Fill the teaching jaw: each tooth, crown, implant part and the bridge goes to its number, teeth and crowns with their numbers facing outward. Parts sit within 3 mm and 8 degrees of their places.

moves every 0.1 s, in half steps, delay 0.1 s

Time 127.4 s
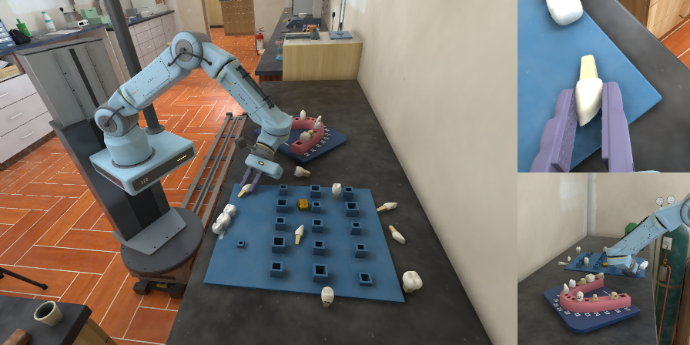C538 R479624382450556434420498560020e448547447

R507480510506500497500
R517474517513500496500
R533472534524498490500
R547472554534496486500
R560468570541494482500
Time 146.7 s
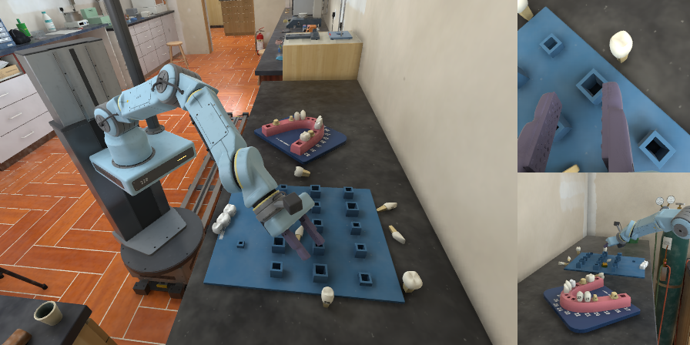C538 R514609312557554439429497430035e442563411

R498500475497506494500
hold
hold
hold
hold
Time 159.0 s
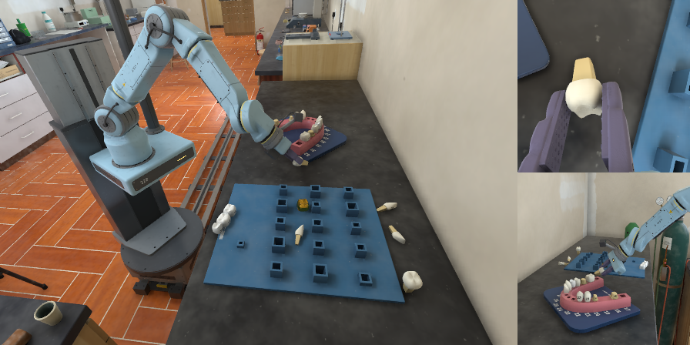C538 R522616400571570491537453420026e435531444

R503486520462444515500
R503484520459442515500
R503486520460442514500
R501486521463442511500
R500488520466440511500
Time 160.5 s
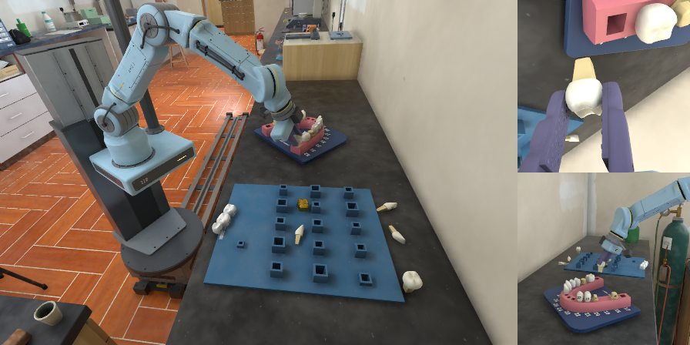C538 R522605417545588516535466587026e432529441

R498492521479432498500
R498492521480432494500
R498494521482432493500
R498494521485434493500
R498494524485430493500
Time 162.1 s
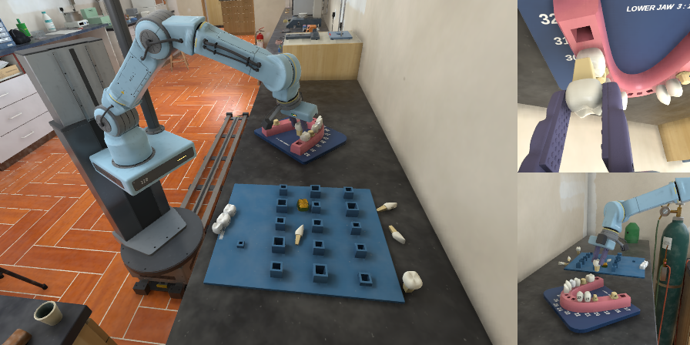C538 R521601429526591532424498565026e433533432

R500524500500502500500
R500526500
R500526500
R500522500
R500516500
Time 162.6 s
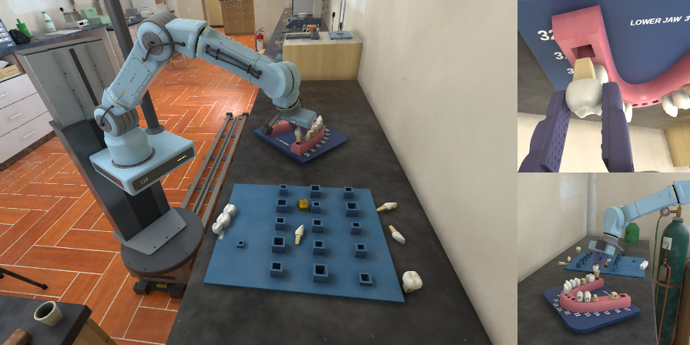C538 R522607429526591532426498567026e434534431

R500516500
R500520500
R500520500e507506504
R500518500
R501514501
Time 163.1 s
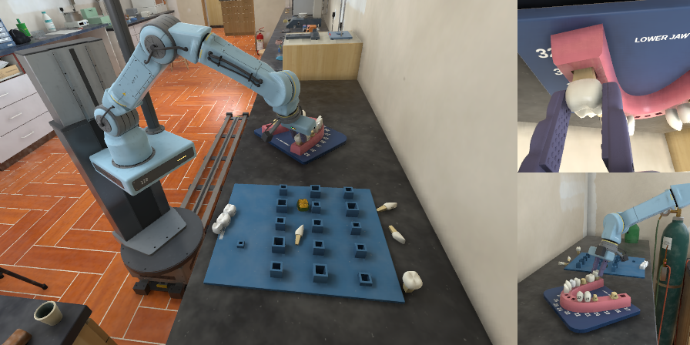C538 R522612429527591532426498567026e435536431

R500510500
hold
R500502500
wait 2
R500502500500500500510
R500502500500500500506
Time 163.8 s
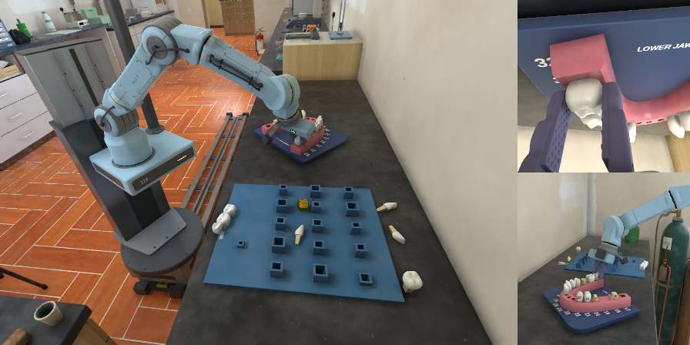C538 R522615429527591532426499567026e436537431

hold
hold
R500498500
R500492500
R497482500
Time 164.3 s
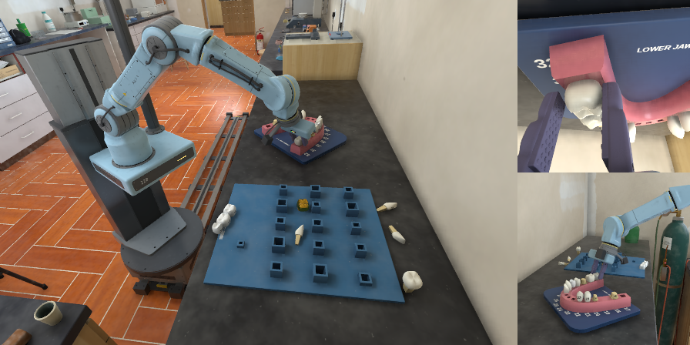C538 R522615429527591532426499567032e436537431

R497470500499502501500
R497466483496504501500
R498470460491508503500
R493484429487516504507
R490496404483524505500
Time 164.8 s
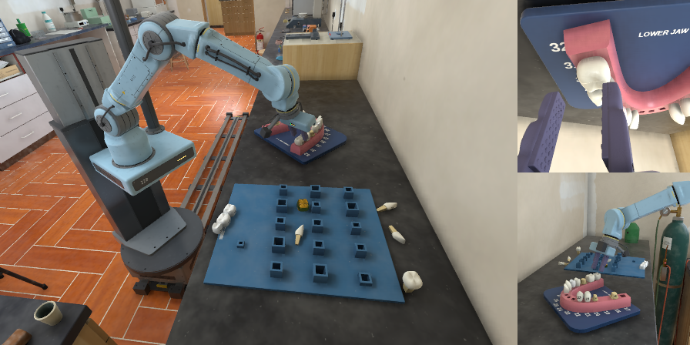C538 R521608424527592527428500570032e434534432

R489504382479528507500
R489506374476530507500
R489506377476528504500
R488506373476530501500
R486510374476530498500
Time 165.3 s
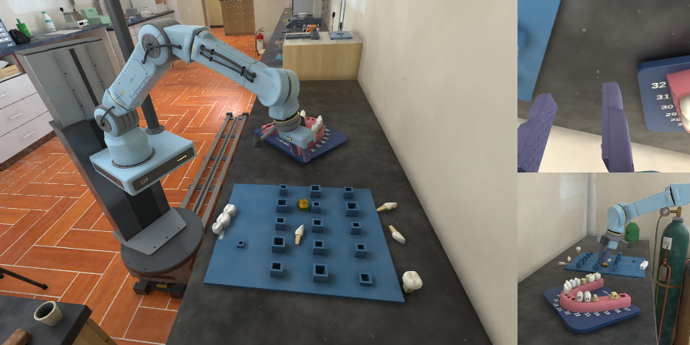C538 R518608393526597502448512585039e435538428

R486512371476530498500
R486516374475530497500
R489520382476528495500
R489518402480522494500
R491514428486516497500
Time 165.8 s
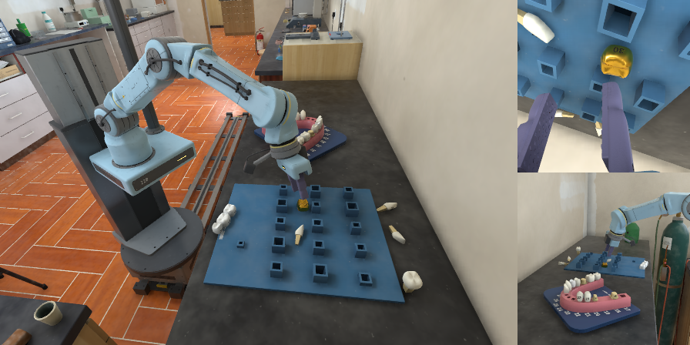C538 R514611359524593474474533591039e438547421

R495508463492510497500
R499504487
hold
R501500501
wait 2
R503500506503510497500
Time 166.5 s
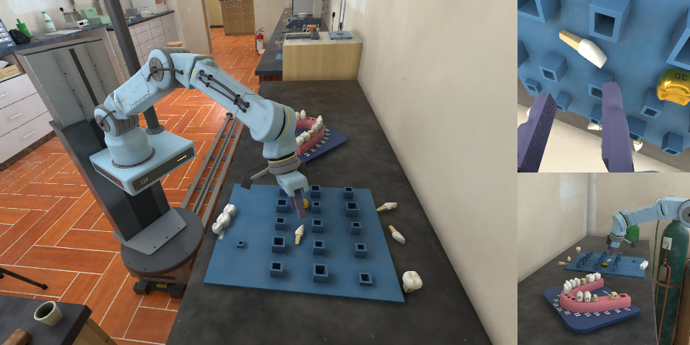C538 R513613349524591465482539590039e440551418

R507498513507522493500
R511496523511538489500
R512494530516554485500
R516494537517562480500
R518496538519568479500e522508537
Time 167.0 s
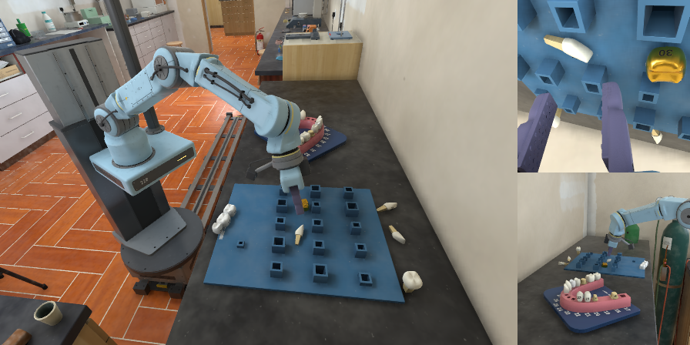C538 R515612354522592466511532594039e442551422

R516500537519566479500
R516504537517566480500
R515508536517566483500
R516510534516560485500
R512506524513546487500
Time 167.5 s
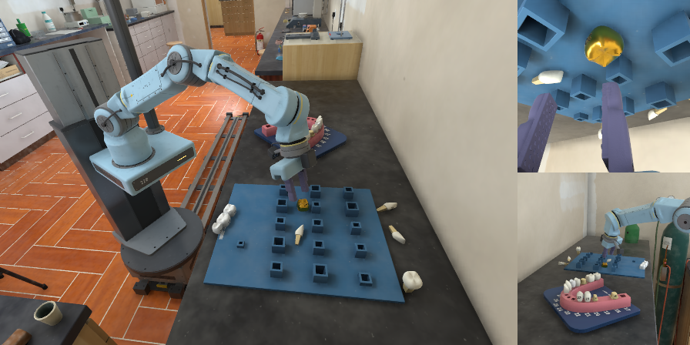C538 R520613364519593469570509571039e447554431

R507502516509530492500
R503504509503514497500
R501502504500504500500
hold
R500500497
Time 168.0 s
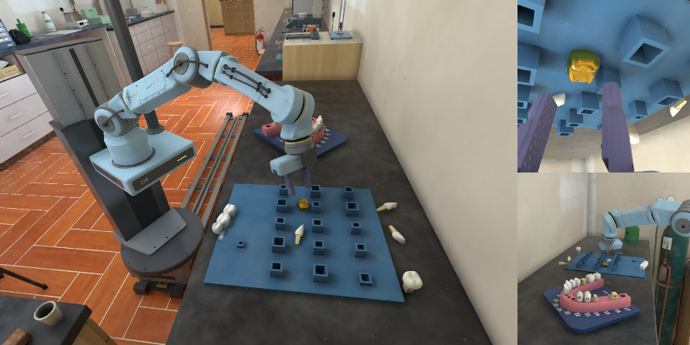C538 R521614368517594471586500551039e449555433

hold
R500502500
R501512496500498500500
R504526490
R506534489500498500500
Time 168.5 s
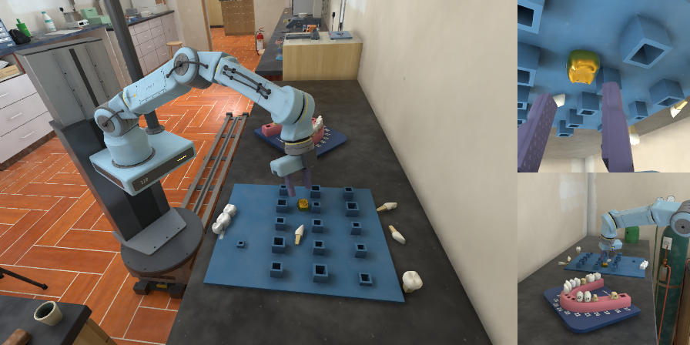C538 R522615368518594471586500552039e450556433

R507534490
R504530490
R503524492
R500514494
R499508496
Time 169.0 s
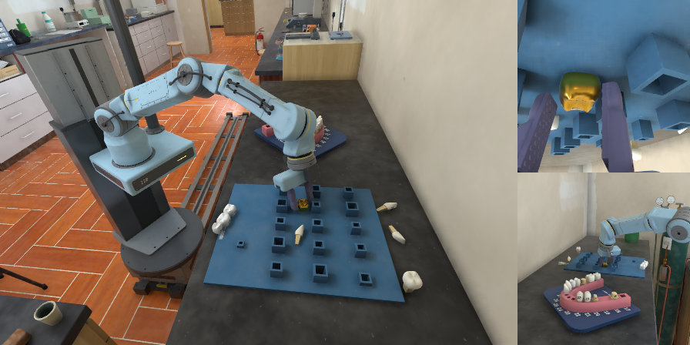C538 R523623365518594471585500552039e451562430

R497504497
hold
hold
R500498500500500500461
hold
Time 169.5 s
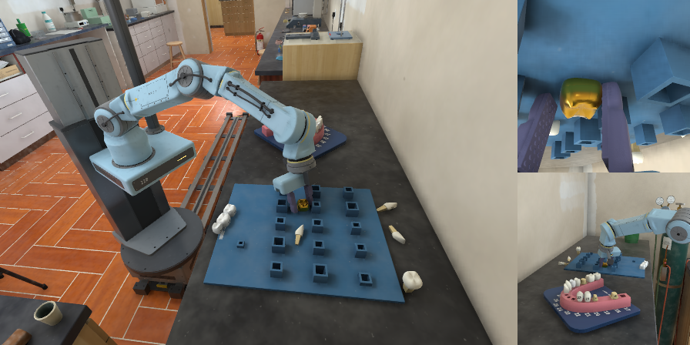C538 R523624364518594471585500552039e451562429

hold
hold
hold
hold
R500494500
R500488500
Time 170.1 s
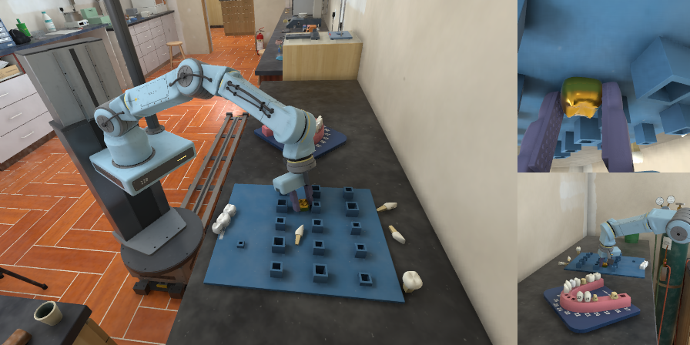C538 R523624364518594471585500552032e451562429

R500474500
R500464506500496500500
R503460520501482504500
R505464537503468511500
R506474555504450516500
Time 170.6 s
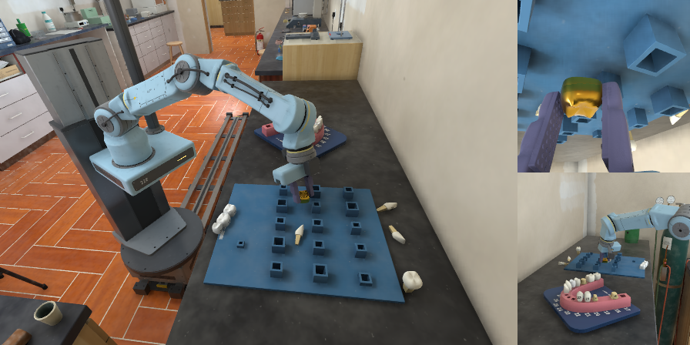C538 R523617366518594472582501557032e450559430

R507484571507438518500
R510486579508430517500
R510490579508428514500
R509490578510428513500
R507488579510428510500
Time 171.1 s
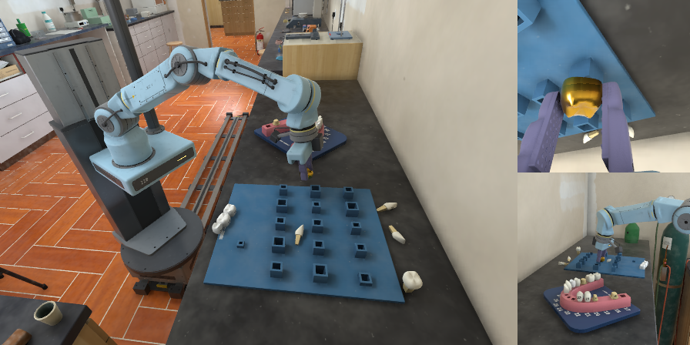C538 R525612385516598488536506593032e448553433

R509490578510428507500
R509486581510426504500
R510488579510426502500
R509488578510428499500
R509488578511430495500
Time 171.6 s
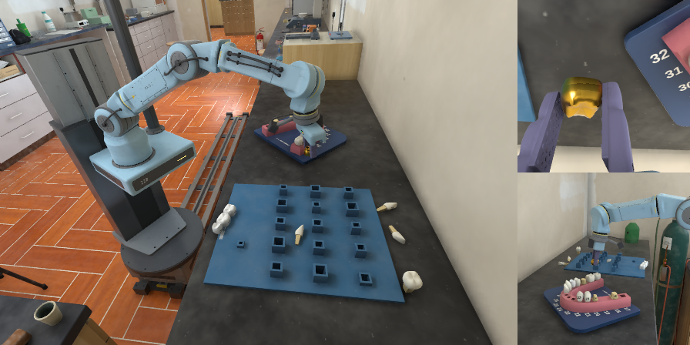C538 R528609407512599506467498594032e447550435

R509488581513428493500
R507488579513426490500e504500513
R509492575513430487500
R509494575513434487500
R508500565512440486500
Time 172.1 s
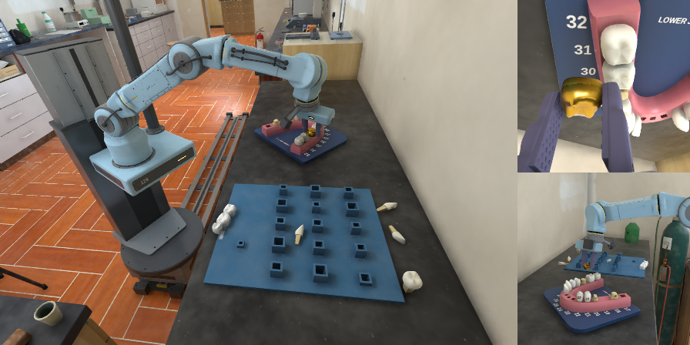C538 R530606429509597524414495551032e447550438

R505506548509456489500
R502508528507474493500
R501506513
hold
R500498500500500500500
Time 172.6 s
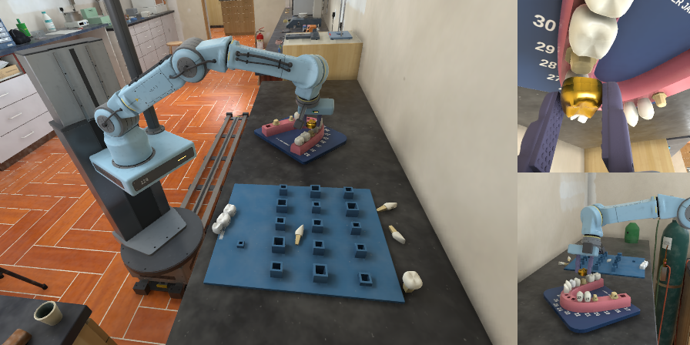C538 R531607440506594534402500518032e449551438

R501500499
hold
R499502499
R500512500
R500524500
